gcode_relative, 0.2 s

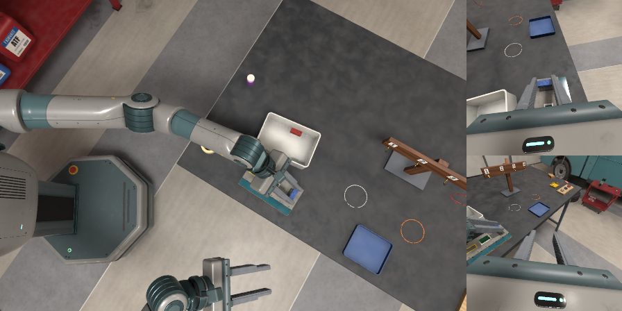R 816 -229 188, 82 -2 -57, -2 -100 0, 46. L 938 -15 46, 57 -42 -71, -60 -80 0, 37. Camera 754 -57 978, 0 19 -98, 100 -5 -1

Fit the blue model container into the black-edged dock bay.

T1 G91 G1 X0.0 Y0.1 Z0.0
T2 G91 G1 X-0.5 Y-0.4 Z-1.1 A0.0 B0.0 C0.0 S29.9
